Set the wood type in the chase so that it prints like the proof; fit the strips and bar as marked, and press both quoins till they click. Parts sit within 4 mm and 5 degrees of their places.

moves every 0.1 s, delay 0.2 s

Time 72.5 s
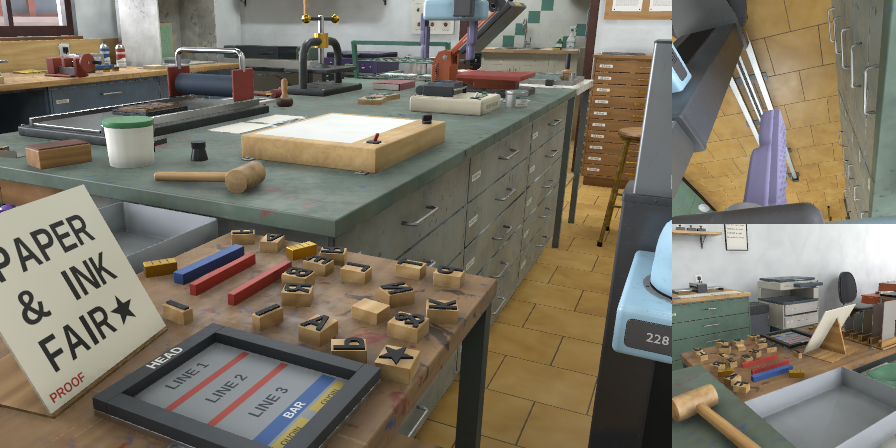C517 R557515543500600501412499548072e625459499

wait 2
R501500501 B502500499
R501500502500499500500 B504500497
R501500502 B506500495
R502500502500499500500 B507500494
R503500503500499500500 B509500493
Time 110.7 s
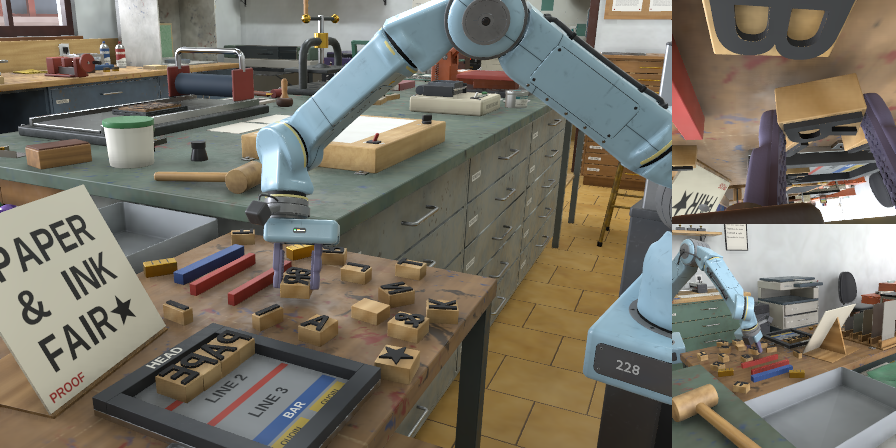C517 R480588466496591459599500489041e547497468

R478491452501507501500
R473499443500509501500
R472500442500510500500
R472501440500510500500
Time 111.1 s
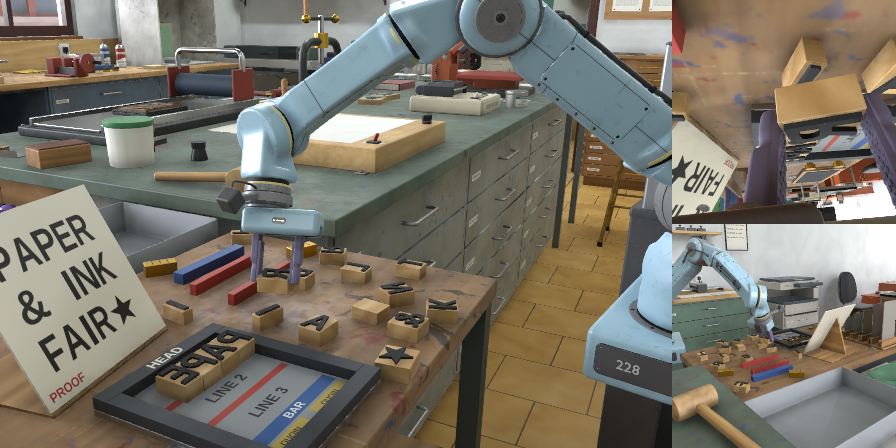C517 R473582449492592461598500480041e548496459

R472500439500509501500
R472500439500509501500
R472501441500510501500
R474501445500509501500
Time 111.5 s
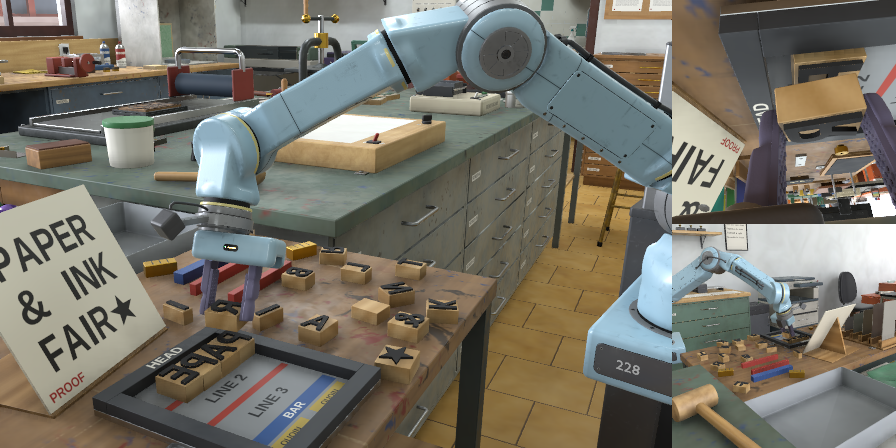C517 R460581420486592462594500465041e544508440

R477501453500508501500
R483505467500505500500
R490508481500503500500
R496505493
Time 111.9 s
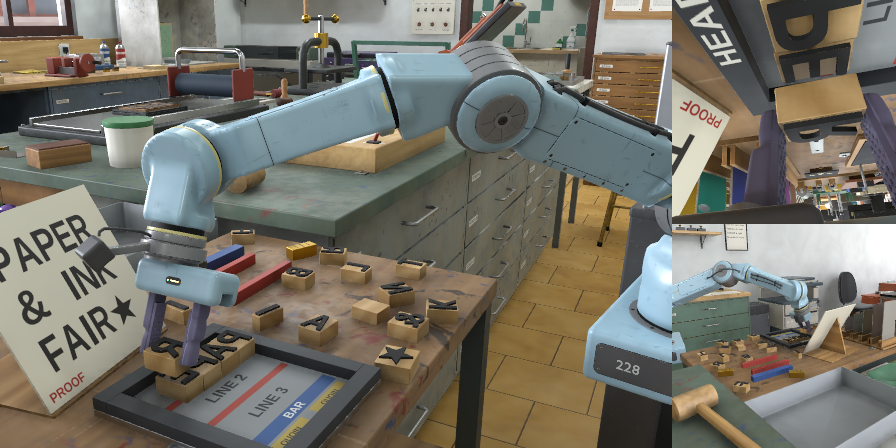C517 R452582401481592465589501455041e541519431

R499501498
hold
hold
hold
hold
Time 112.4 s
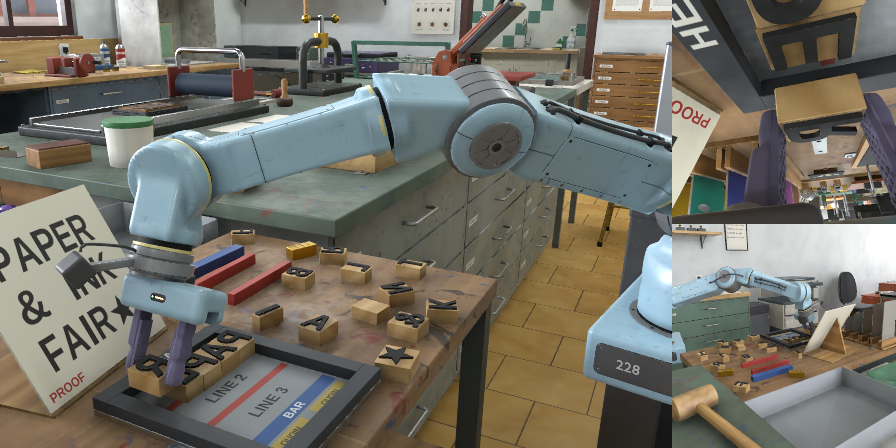C517 R450584397481592465588501453041e539526429

R500504500499500500500
R501507499
R501507500499500501500
R502505501
R502503503
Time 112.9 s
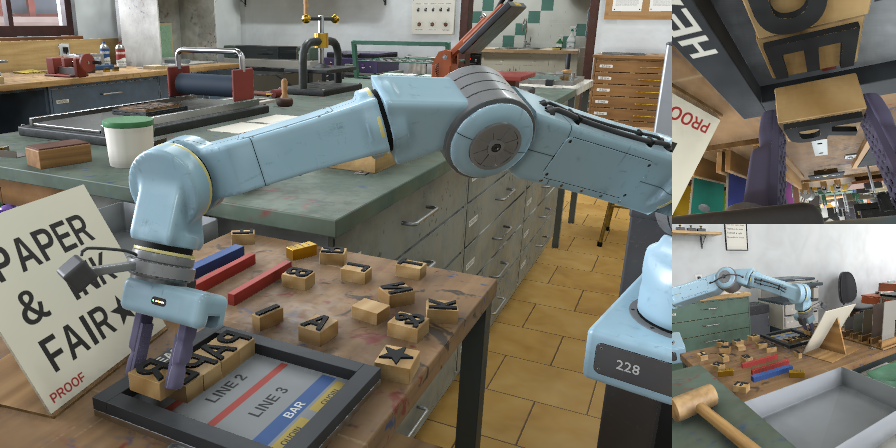C517 R450585397481591464588500453041e539526429

R502503503
R501503502
R500505501
R499508500
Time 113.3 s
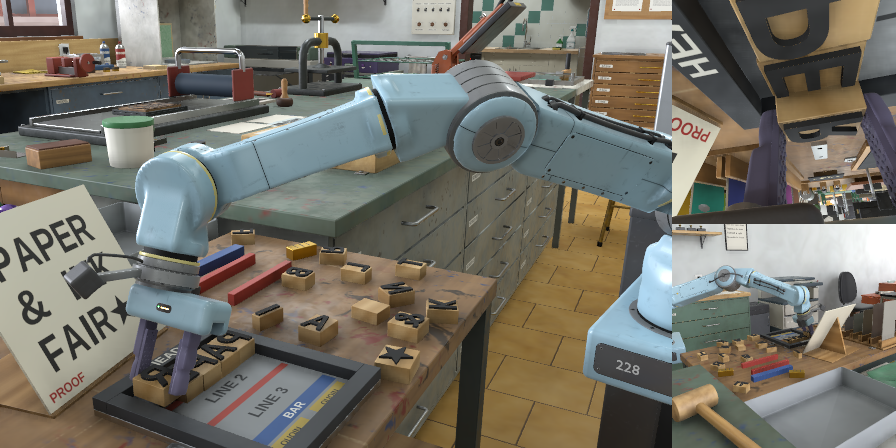C517 R451587398480591463588501453041e540524429

R499509500500500500510
R500507500
hold
R500501500
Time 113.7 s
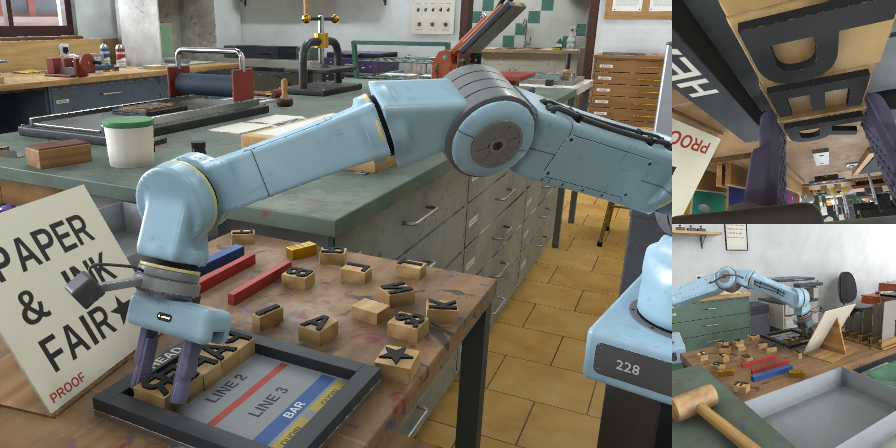C517 R450590398480591463588501453045e539526429

hold
hold
hold
R500500500500500500495
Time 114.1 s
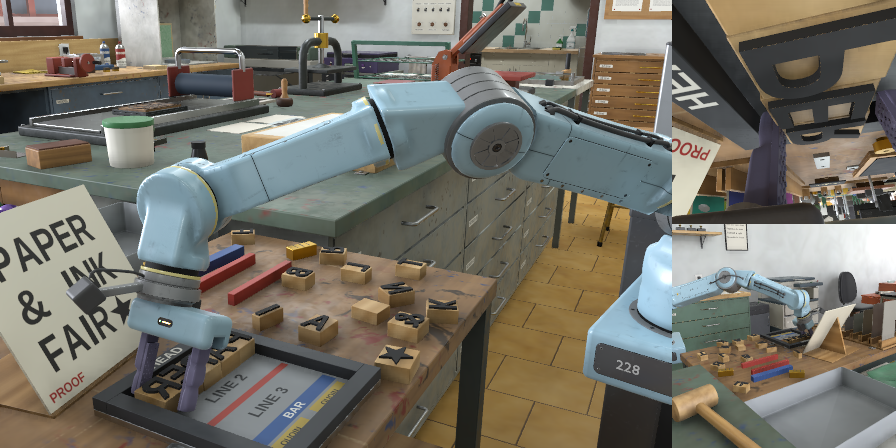C517 R450591398480591463588501453051e539526429

hold
hold
R500498500
R500492500
R500485501
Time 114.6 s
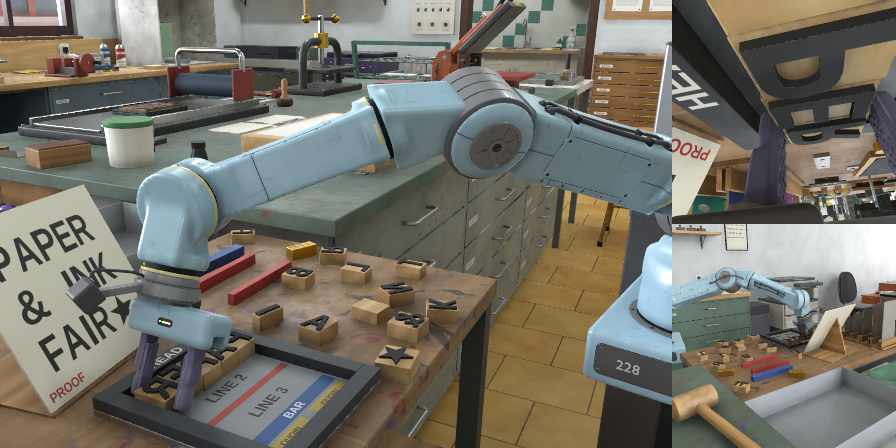C517 R450591398480591463588501453046e539526429

R500480508501500499500
R501479519502500498488
R502485536504500498500
R504493552506500497500
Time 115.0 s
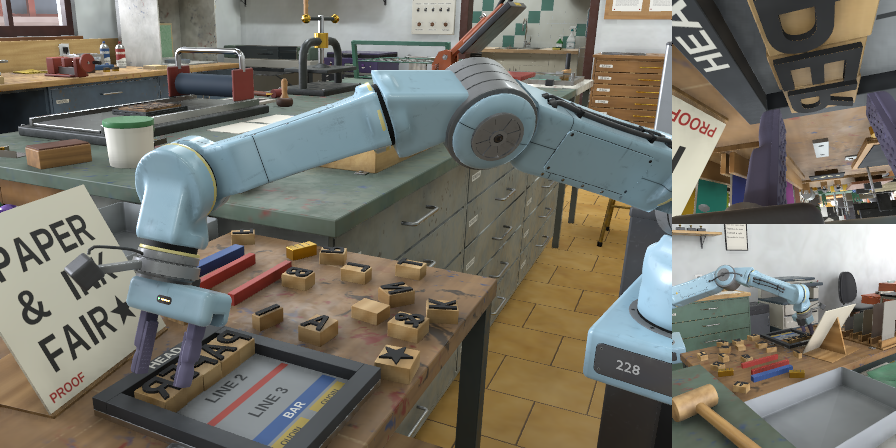C517 R450584401481591464588501453046e540524430

R505500561506500496500
R505501564506500496500
R505500565507500496500
R505500566507500496500
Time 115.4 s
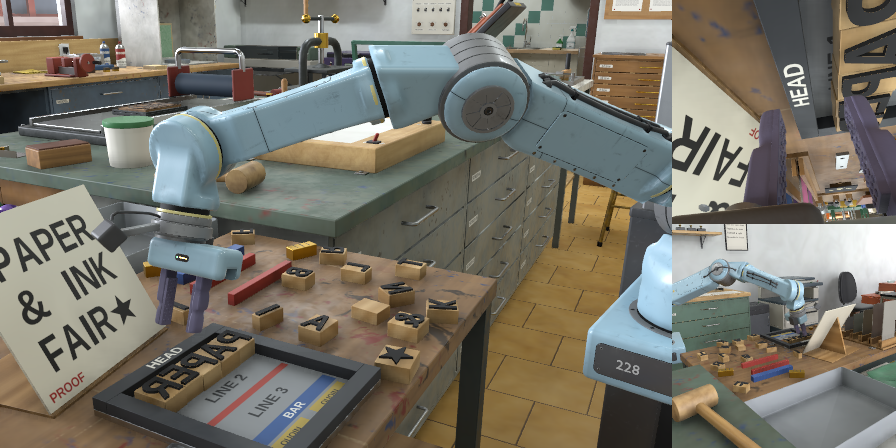C517 R452582423485595472588500453034e540517437

R506500566507500496500
R506500566507500496500
R505500565507500496500
R505501566507500496500
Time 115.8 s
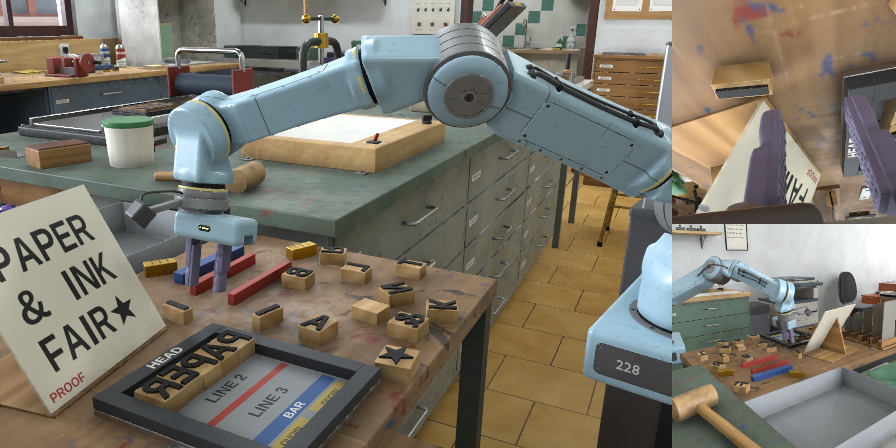C517 R454581452490598482588500453034e538515448

R505501566507501496500
R505500564507501496500
R504500559506500496500
R504501551506500497500
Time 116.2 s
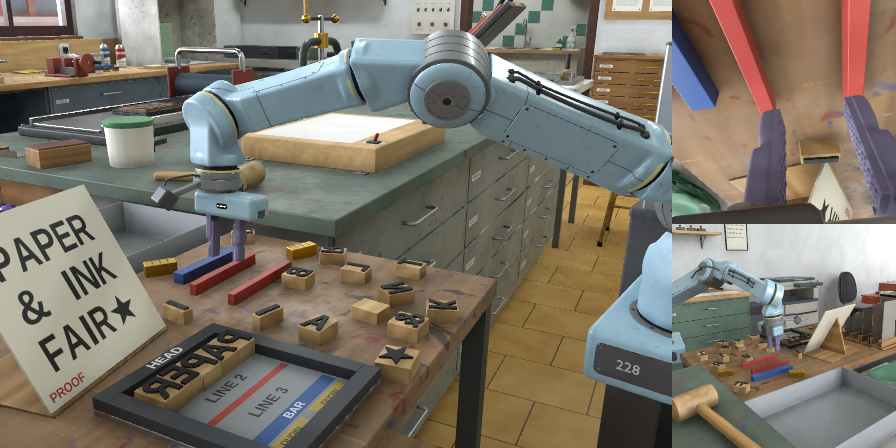C517 R456581480496600492588500453034e536517461

R503501536504500498500
R502502522502500499500
R501502510
R500501503501500500500
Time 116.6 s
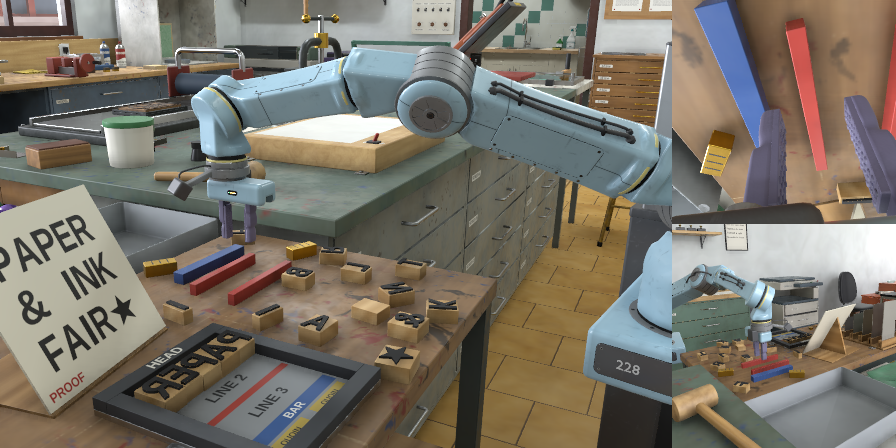C517 R457582500500600499588500453034e534522472

hold
hold
R503502501500500500486
R507506502
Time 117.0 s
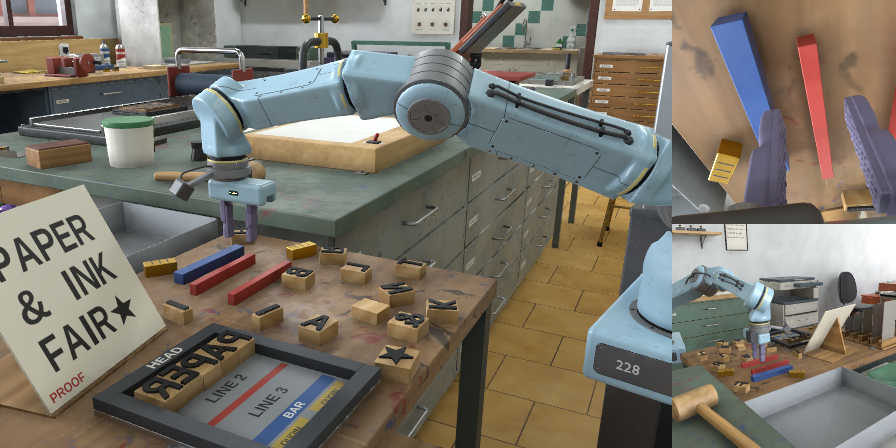C517 R457582502500600500588500453034e533523473

R509514503
R509521503
R506522502
R503518500
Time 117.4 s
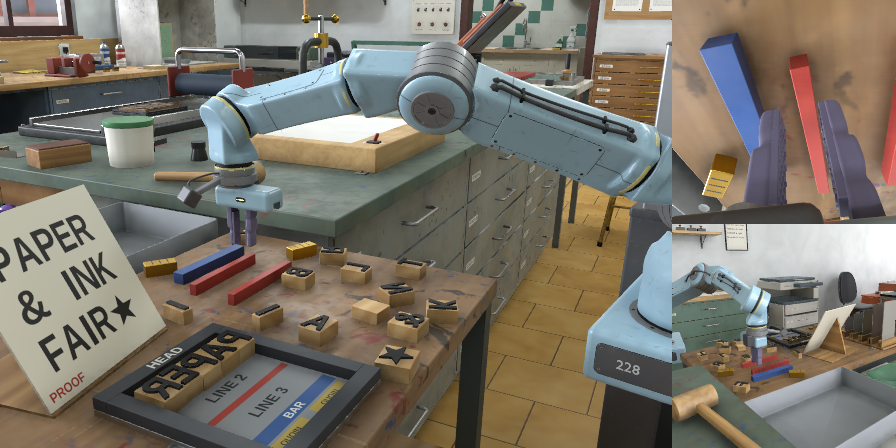C517 R460586503500600500588500453020e534521472

R501511499
R502506499500500500488
R502502499
hold
